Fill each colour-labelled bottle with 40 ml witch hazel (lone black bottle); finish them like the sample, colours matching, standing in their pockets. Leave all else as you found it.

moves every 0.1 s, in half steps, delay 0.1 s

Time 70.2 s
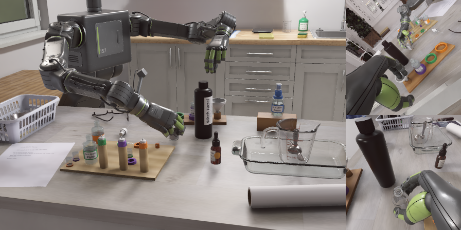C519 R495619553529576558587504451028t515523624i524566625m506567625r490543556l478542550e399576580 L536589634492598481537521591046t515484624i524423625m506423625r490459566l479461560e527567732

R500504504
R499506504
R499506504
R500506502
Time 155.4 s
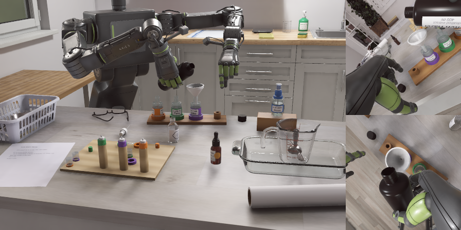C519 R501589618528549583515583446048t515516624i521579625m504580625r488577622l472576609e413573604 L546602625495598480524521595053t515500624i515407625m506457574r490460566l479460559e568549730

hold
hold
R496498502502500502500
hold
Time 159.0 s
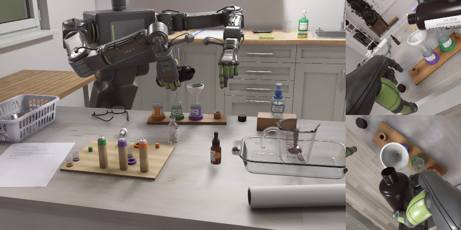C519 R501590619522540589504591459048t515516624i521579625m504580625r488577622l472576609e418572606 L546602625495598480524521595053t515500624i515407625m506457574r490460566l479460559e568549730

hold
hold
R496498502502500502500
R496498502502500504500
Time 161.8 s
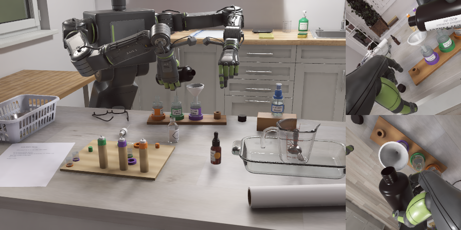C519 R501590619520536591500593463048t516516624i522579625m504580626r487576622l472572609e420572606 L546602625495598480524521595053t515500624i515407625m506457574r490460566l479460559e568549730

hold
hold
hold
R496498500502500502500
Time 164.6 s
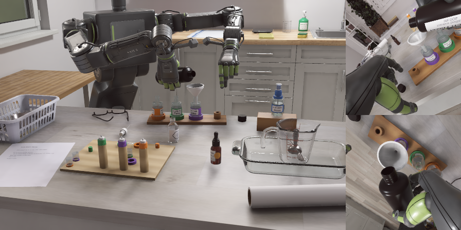C519 R500590619519534592497594466048t516516624i522579625m504580626r487576622l472572609e420569606 L546602625495598480524521595053t515500624i515407625m506457574r490460566l479460559e568549730

R496498500502500502500
hold
hold
R496496502
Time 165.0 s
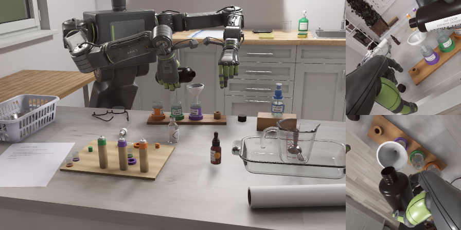C519 R500590619519533592496594467048t516516624i522579625m504580626r487576622l472572609e421569606 L546602625495598480524521595053t515500624i515407625m506457574r490460566l479460559e568549730

hold
hold
hold
hold
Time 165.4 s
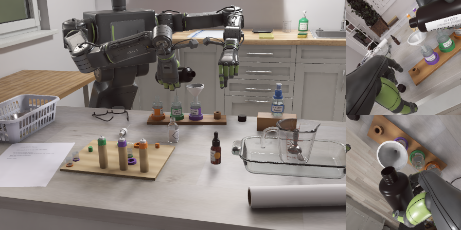C519 R500590619519533593496594467048t516516624i522579625m504580626r487576622l472572609e421569606 L546602625495598480524521595053t515500624i515407625m506457574r490460566l479460559e568549730

hold
hold
hold
hold
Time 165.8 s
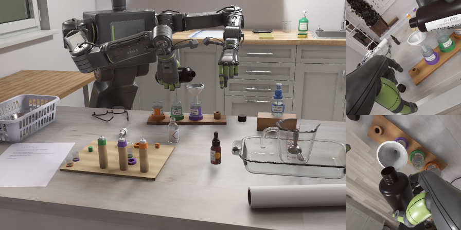C519 R500590619519533592496594467048t516516624i522579625m504580626r487576622l472572609e421569606 L546602625495598480524521595053t515500624i515407625m506457574r490460566l479460559e568549730

hold
R496498500502500502500
hold
R498496502
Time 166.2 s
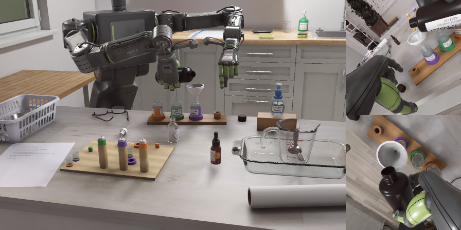C519 R500590619519532593496595468048t516516624i522579625m504580626r487576622l472572609e421569606 L546602625495598480524521595053t515500624i515407625m506457574r490460566l479460559e568549730

hold
hold
hold
hold
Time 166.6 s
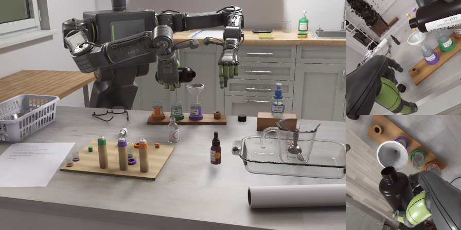C519 R501590619519532593496595468048t516516624i522579625m504580626r487576622l472572609e421569606 L546602625495598480524521595053t515500624i515407625m506457574r490460566l479460559e568549730

hold
hold
hold
hold
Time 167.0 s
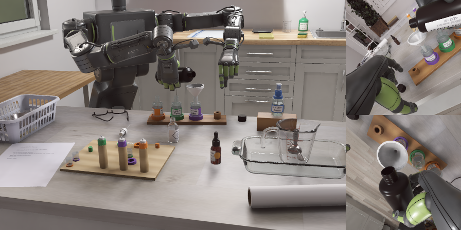C519 R500590619519532593496595468048t516516624i522579625m504580626r487576622l472572609e421569606 L546602625495598480524521595053t515500624i515407625m506457574r490460566l479460559e568549730

R496496500502500502500
hold
R496496500502500502500
hold
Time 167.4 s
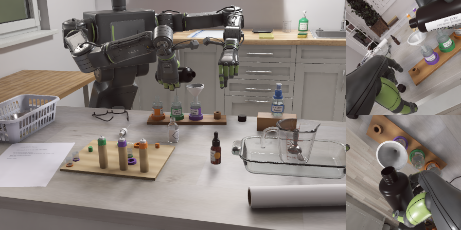C519 R500590619518532593495595469048t516516624i522579625m504580626r487576622l472572609e422568606 L546602625495598480524521595053t515500624i515407625m506457574r490460566l479460559e568549730

hold
hold
hold
hold
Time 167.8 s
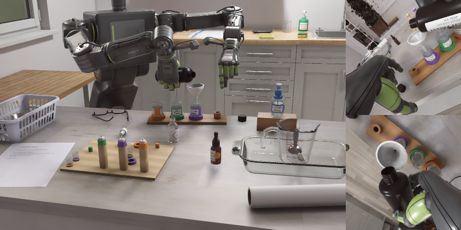C519 R500590619518531593495595469048t516516624i522579625m504580626r487576622l472572609e422568606 L546602625495598480524521595053t515500624i515407625m506457574r490460566l479460559e568549730

hold
hold
R498496502502500502500
hold
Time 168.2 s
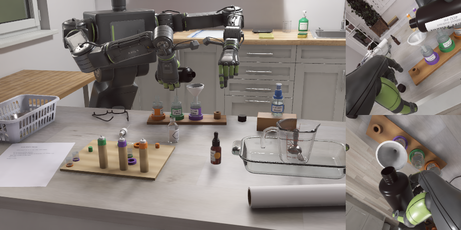C519 R500590619518531593495595469048t516516624i522579625m504580626r487576622l472572609e422568606 L546602625495598480524521595053t515500624i515407625m506457574r490460566l479460559e568549730

hold
R496498500
R496498500502500500500
hold
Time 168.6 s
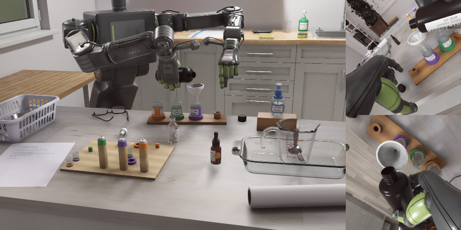C519 R501590619518530594494595470048t516516624i522579625m504580626r487576622l472572609e422568606 L546602625495598480524521595053t515500624i515407625m506457574r490460566l479460559e568549730

hold
hold
hold
hold
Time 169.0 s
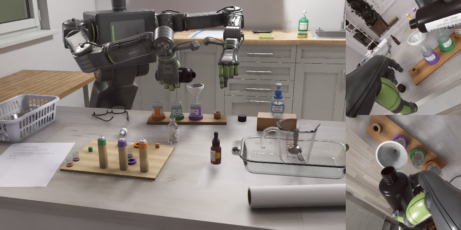C519 R500590619518530594494595471048t516516624i522579625m504580626r487576622l472572609e422568606 L546602625495598480524521595053t515500624i515407625m506457574r490460566l479460559e568549730

hold
R496496500
hold
R496496500500500502500
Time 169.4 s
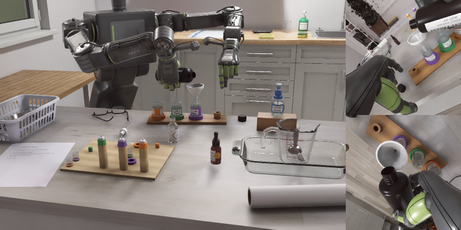C519 R500590619518530594494595471048t516516624i522579625m504580626r487576622l472572609e422568606 L546602625495598480524521595053t515500624i515407625m506457574r490460566l479460559e568549730

Re504488500
R496496502502500502500
Re502484498
hold
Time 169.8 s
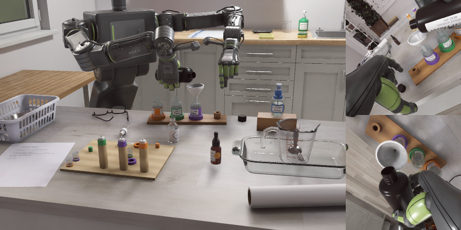C519 R500589619518530594493595471048t516516624i522579625m504580626r487576622l472572609e422567606 L546602625495598480524521595053t515500624i515407625m506457574r490460566l479460559e568549730

hold
hold
hold
hold
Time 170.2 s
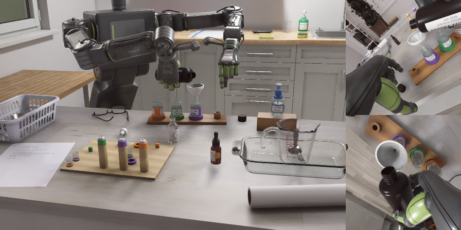C519 R500589619518529594493596472048t516516624i522579625m504580626r487576622l472572609e422566606 L546602625495598480524521595053t515500624i515407625m506457574r490460566l479460559e568549730

hold
hold
hold
hold
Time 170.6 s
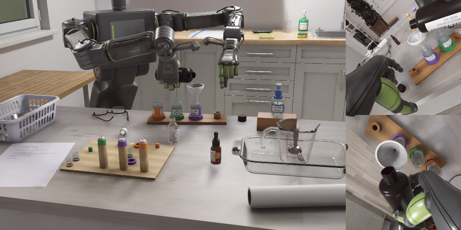C519 R500589619518529594493596472048t516516624i522579625m504580626r487576622l472572609e422566606 L546602625495598480524521595053t515500624i515407625m506457574r490460566l479460559e568549730

R498496500502500502500
hold
hold
hold
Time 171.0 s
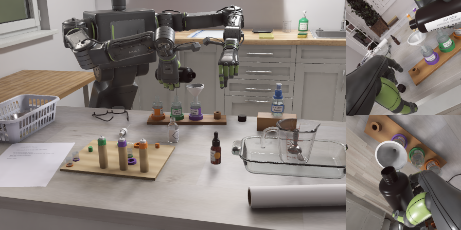C519 R500589619518528594492596473048t516516624i522579625m504580626r487576622l472572609e423565606 L546602625495598480524521595053t515500624i515407625m506457574r490460566l479460559e568549730

hold
hold
R496496502502500502500
hold
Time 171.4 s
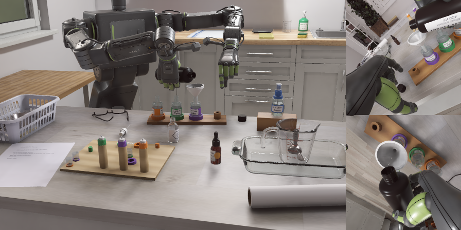C519 R500589619517528594492596473048t516516624i522579625m504580626r487576622l472572609e423565606 L546602625495598480524521595053t515500624i515407625m506457574r490460566l479460559e568549730

R496498500500500500500
R496498500
hold
hold
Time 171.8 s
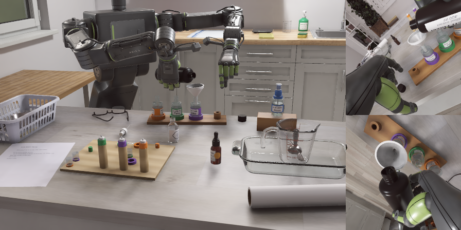C519 R500589619517528594491596473048t516516624i522579625m504580626r487576622l472572609e423565606 L546602625495598480524521595053t515500624i515407625m506457574r490460566l479460559e568549730

hold
hold
hold
hold
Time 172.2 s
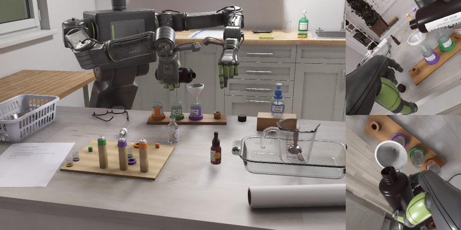C519 R500589619517528594491596473048t516516624i522579625m504580626r487576622l472572609e423566606 L546602625495598480524521595053t515500624i515407625m506457574r490460566l479460559e568549730

hold
hold
hold
hold
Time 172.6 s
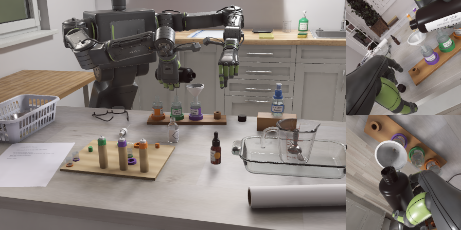C519 R500589619517528594491596473048t516516624i522579625m504580626r487576622l472572609e423566606 L546602625495598480524521595053t515500624i515407625m506457574r490460566l479460559e568549730

hold
R496496500502500502500e506492501
Re504486500
hold
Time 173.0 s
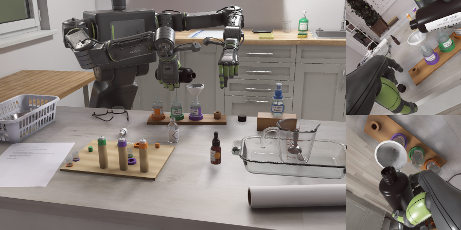C519 R500589619517527595491596474048t516516624i522579625m504580626r487576622l472572609e423565606 L546602625495598480524521595053t515500624i515407625m506457574r490460566l479460559e568549730

hold
R496496502502500502500
hold
hold
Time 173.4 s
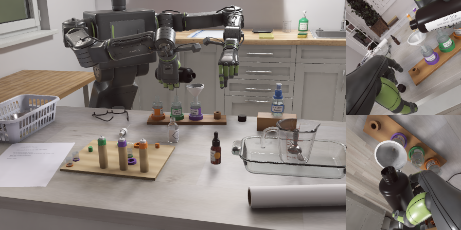C519 R500589619517527595490596474048t516516624i522579625m504580626r487576622l472572609e423564606 L546602625495598480524521595053t515500624i515407625m506457574r490460566l479460559e568549730

R498496500
hold
hold
hold
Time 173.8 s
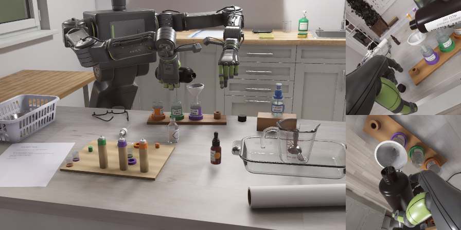C519 R501589619517526595490596475048t516516624i522579625m504580626r487576622l472572609e423564606 L546602625495598480524521595053t515500624i515407625m506457574r490460566l479460559e568549730

hold
hold
hold
hold
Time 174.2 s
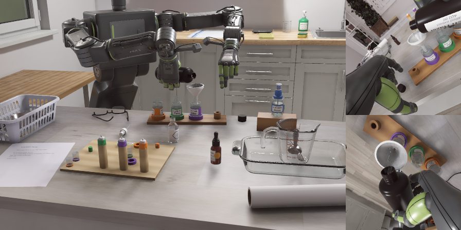C519 R501589619517526595490596475048t516516624i522579625m504580626r487576622l472572609e423564606 L546602625495598480524521595053t515500624i515407625m506457574r490460566l479460559e568549730

hold
hold
hold
hold
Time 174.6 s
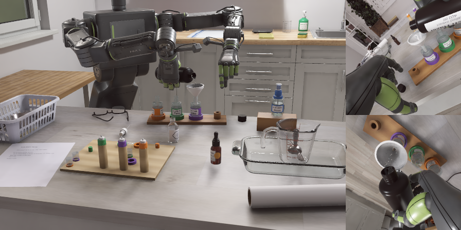C519 R501589619517526595490596475048t516516624i522579625m504580626r487576622l472572609e423564606 L546602625495598480524521595053t515500624i515407625m506457574r490460566l479460559e568549730

hold
Re504490500
R496496500502500502500
hold
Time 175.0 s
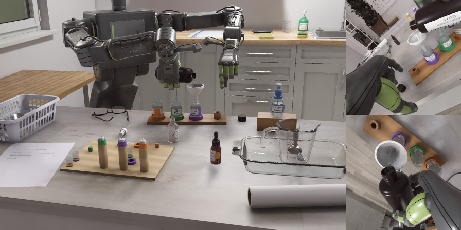C519 R501589619517526595490596475048t516516624i522579625m504580626r487576622l472572609e423563606 L546602625495598480524521595053t515500624i515407625m506457574r490460566l479460559e568549730

R496496502
hold
hold
hold
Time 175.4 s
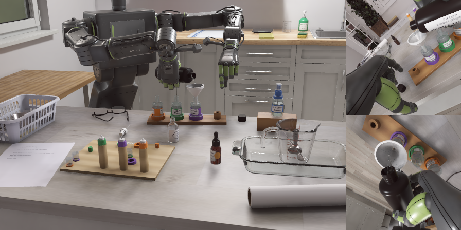C519 R500589619517526595489596476048t516516624i522579625m504580626r487576622l472572609e424563606 L546602625495598480524521595053t515500624i515407625m506457574r490460566l479460559e568549730

hold
hold
hold
hold
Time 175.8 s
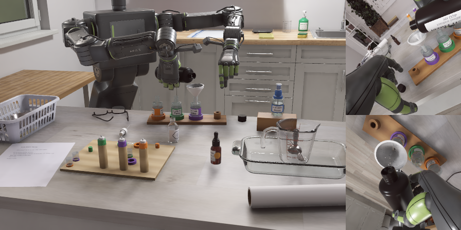C519 R500589619517526595489596476048t516516624i522579625m504580626r487576622l472572609e423563606 L546602625495598480524521595053t515500624i515407625m506457574r490460566l479460559e568549730

hold
hold
hold
hold
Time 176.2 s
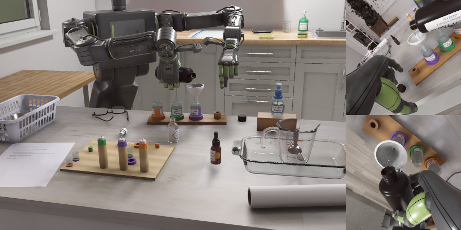C519 R500589619517526595489596476048t516516624i522579625m504580626r487576622l472572609e423563606 L546602625495598480524521595053t515500624i515407625m506457574r490460566l479460559e568549730

hold
hold
hold
hold
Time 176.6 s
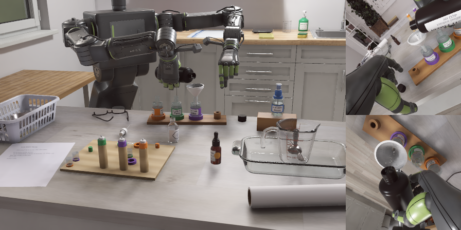C519 R500589619517526595489596476048t516516624i522579625m504580626r487576622l472572609e423563606 L546602625495598480524521595053t515500624i515407625m506457574r490460566l479460559e568549730

hold
hold
hold
hold
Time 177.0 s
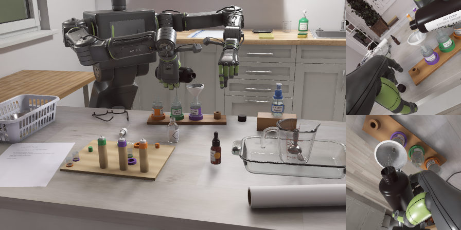C519 R500589619517526595489596476048t516516624i522579625m504580626r487576622l472572609e423563606 L546602625495598480524521595053t515500624i515407625m506457574r490460566l479460559e568549730

hold
hold
hold
hold
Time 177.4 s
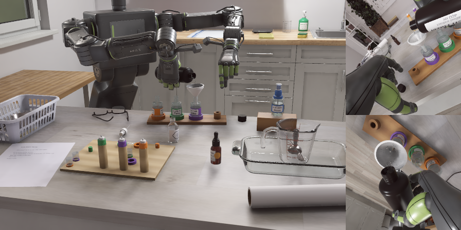C519 R500589619517526595489596476048t516516624i522579625m504580626r487576622l472572609e423563606 L546602625495598480524521595053t515500624i515407625m506457574r490460566l479460559e568549730

hold
hold
hold
hold
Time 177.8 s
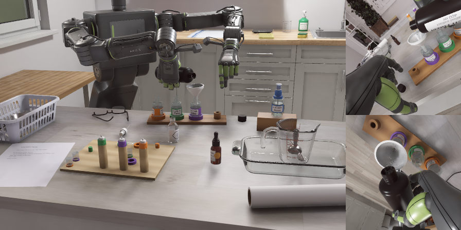C519 R500589619517526595489596476048t516516624i522579625m504580626r487576622l472572609e423563606 L546602625495598480524521595053t515500624i515407625m506457574r490460566l479460559e568549730

hold
hold
hold
hold
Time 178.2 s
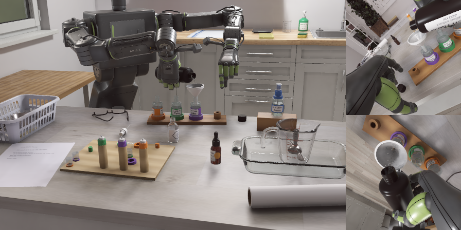C519 R500589619517526595489596476048t516516624i522579625m504580626r487576622l472572609e423563606 L546602625495598480524521595053t515500624i515407625m506457574r490460566l479460559e568549730

hold
hold
hold
hold
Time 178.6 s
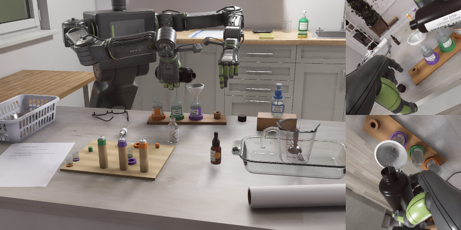C519 R500589619517526595489596476048t516516624i522579625m504580626r487576622l472572609e423563606 L546602625495598480524521595053t515500624i515407625m506457574r490460566l479460559e568549730

hold
hold
hold
hold
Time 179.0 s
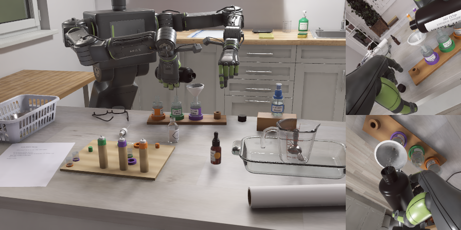C519 R500589619517526595489596476048t516516624i522579625m504580626r487576622l472572609e423563606 L546602625495598480524521595053t515500624i515407625m506457574r490460566l479460559e568549730

hold
R496500502496500497500
R496502502491500491500
R496502500489500489500
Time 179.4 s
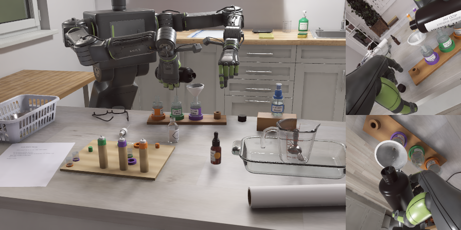C519 R501589619517527595490596475048t516516624i522579625m504580626r487576622l472572609e423563606 L546602625495598480524521595053t515500624i515407625m506457574r490460566l479460559e568549730

R496500500486500488500
R496498500486500488500
R496498500486500488500
R496498500486500488500e483496494
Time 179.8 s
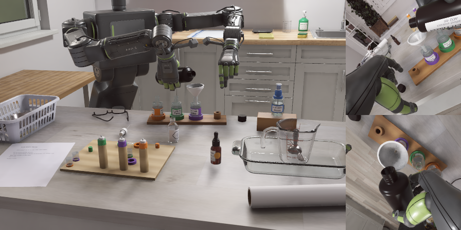C519 R501590619519534592498594466048t516516624i522579625m504580626r487576622l472572609e418563604 L546602625495598480524521595053t515500624i515407625m506457574r490460566l479460559e568549730

R498494500484500486500
R503480494462500466500
R505468489444500450500
R501470494461500462500
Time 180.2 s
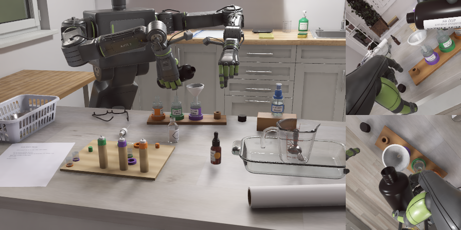C519 R501590618524544587508588454048t516516624i522579625m504580626r487576622l472572609e411562602 L546602625495598480524521595053t515500624i515407625m506457574r490460566l479460559e568549730

R498486500486500486500e481492496
hold
hold
hold
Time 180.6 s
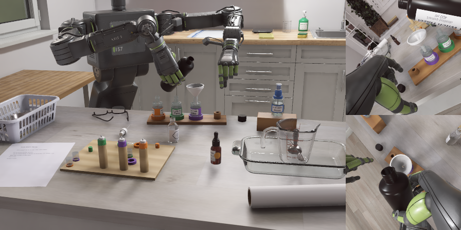C519 R502587617535557574526571434048t516516624i522579625m504580626r487576622l472572609e405561601 L546603625495598480524521595053t515500624i515407625m506457574r490460566l479460559e568549730

hold
R494502503507502507500
R492508503514502512500
R492510503516502512500
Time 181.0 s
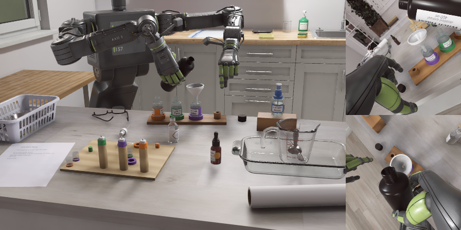C519 R502587617534556575524572435048t516516624i522579625m504580626r487576622l472572609e405561601 L546602625495598480524521595053t515500624i515407625m506457574r490460566l479460559e568549730

R494510503514500512500
R495508505514500512500
R495506505514500512500
R494502503514500512500
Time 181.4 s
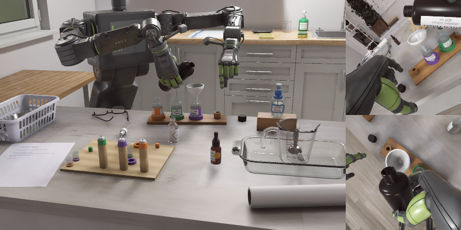C519 R502589617530551580517580442048t516516624i522579625m504580626r487576622l472572609e408562602 L546602625495598480524521595053t515500624i515407625m506457574r490460566l479460559e568549730

R494500503514500512500
R494500503514500512500
R496502502514500512500
R496500502514500512500
